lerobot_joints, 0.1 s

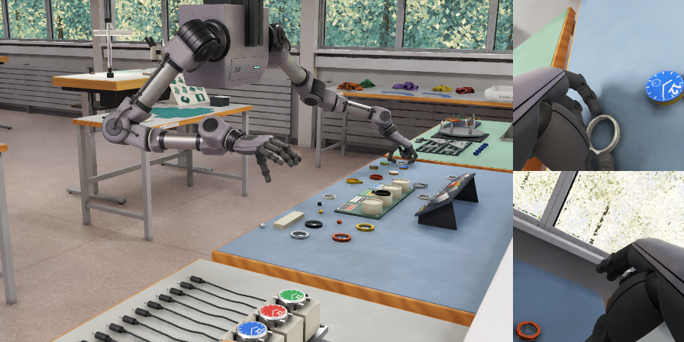R joints -42 22 135 -25 -22 55, 363 -300 190, 61 13 -78, 79 -16 59, 96, tips 15 -12 123, 26 105 124, 5 106 125, -16 106 122, -40 102 103. L joints 8 51 53 62 -39 -16, 418 723 1, 0 0 -100, -95 -31 0, 29, tips 15 -16 108, 24 -76 110, 5 -44 74, -11 -40 66, -27 -38 59. Torso joints 547. Base. Camera 1038 -1641 563, -47 85 -24, 87 49 1
{"right_j1.pos": -42.0, "right_j2.pos": 22.1, "right_j3.pos": 135.1, "right_j4.pos": -24.6, "right_j5.pos": -22.2, "right_j6.pos": 54.8, "right_grip.pos": 100, "right_thumb_x.pos": 15.0, "right_thumb_y.pos": -12.0, "right_thumb_z.pos": 123.1, "right_index_x.pos": 25.9, "right_index_y.pos": 105.4, "right_index_z.pos": 124.4, "right_middle_x.pos": 5.0, "right_middle_y.pos": 106.3, "right_middle_z.pos": 125.3, "right_ring_x.pos": -16.1, "right_ring_y.pos": 106.2, "right_ring_z.pos": 121.7, "right_little_x.pos": -39.7, "right_little_y.pos": 102.0, "right_little_z.pos": 103.2, "left_j1.pos": 8.3, "left_j2.pos": 50.5, "left_j3.pos": 52.8, "left_j4.pos": 62.4, "left_j5.pos": -38.6, "left_j6.pos": -16.5, "left_grip.pos": 30, "left_thumb_x.pos": 15.4, "left_thumb_y.pos": -16.4, "left_thumb_z.pos": 108.4, "left_index_x.pos": 23.6, "left_index_y.pos": -76.2, "left_index_z.pos": 109.6, "left_middle_x.pos": 5.0, "left_middle_y.pos": -43.7, "left_middle_z.pos": 74.1, "left_ring_x.pos": -11.3, "left_ring_y.pos": -40.3, "left_ring_z.pos": 65.6, "left_little_x.pos": -27.1, "left_little_y.pos": -37.7, "left_little_z.pos": 59.2, "t1.pos": 546.5, "forward.pos": 0.0, "left.pos": 0.0, "turn_left.pos": 0.0}

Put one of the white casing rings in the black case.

{"right_j1.pos": -42.0, "right_j2.pos": 22.2, "right_j3.pos": 135.1, "right_j4.pos": -24.7, "right_j5.pos": -22.2, "right_j6.pos": 54.8, "right_grip.pos": 100, "right_thumb_x.pos": 15.0, "right_thumb_y.pos": -12.0, "right_thumb_z.pos": 123.1, "right_index_x.pos": 25.9, "right_index_y.pos": 105.4, "right_index_z.pos": 124.4, "right_middle_x.pos": 5.0, "right_middle_y.pos": 106.3, "right_middle_z.pos": 125.3, "right_ring_x.pos": -16.1, "right_ring_y.pos": 106.2, "right_ring_z.pos": 121.8, "right_little_x.pos": -39.7, "right_little_y.pos": 102.0, "right_little_z.pos": 103.2, "left_j1.pos": 8.3, "left_j2.pos": 50.5, "left_j3.pos": 52.9, "left_j4.pos": 62.3, "left_j5.pos": -38.6, "left_j6.pos": -16.4, "left_grip.pos": 23, "left_thumb_x.pos": 15.4, "left_thumb_y.pos": -22.4, "left_thumb_z.pos": 108.4, "left_index_x.pos": 23.6, "left_index_y.pos": -72.2, "left_index_z.pos": 109.6, "left_middle_x.pos": 5.0, "left_middle_y.pos": -43.4, "left_middle_z.pos": 73.8, "left_ring_x.pos": -11.4, "left_ring_y.pos": -40.3, "left_ring_z.pos": 65.8, "left_little_x.pos": -27.1, "left_little_y.pos": -37.7, "left_little_z.pos": 59.3, "t1.pos": 546.5, "forward.pos": 0.1, "left.pos": -0.1, "turn_left.pos": 0.0}
